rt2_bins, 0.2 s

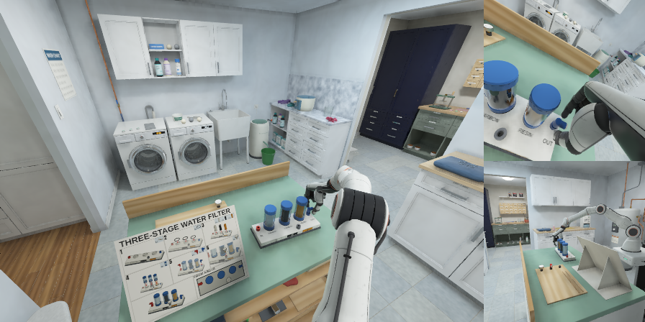R 707 -383 937, -7 9 -99, 100 6 -7, 19, tips 22 38 177, 21 95 179, 9 62 99, -14 57 88, -31 56 80. Base. Camera 31 136 1644, 86 -18 -48, -20 -98 0

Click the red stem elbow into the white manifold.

0 131 128 138 128 128 128 210 128 123 128 128 132 127 129 127 130 128 128 130 128 128 129 128 128 128
